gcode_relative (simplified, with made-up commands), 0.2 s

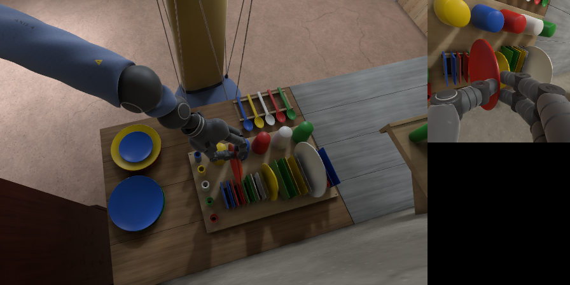R 765 -163 253, 25 54 -80, -7 84 54, 0, tips 0 -12 176, 15 9 177, -15 9 176. Base. Camera 983 -315 927, -37 14 -92, 33 94 1

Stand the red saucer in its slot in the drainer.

G91 G1 X20.2 Y1.8 Z-24.2 A-0.1 B-0.4 C0.5 S0.0
M100 (thumb) 0.0 -1.8 0.9
M100 (index) 0.0 1.8 1.5
M100 (middle) 0.0 2.9 2.3
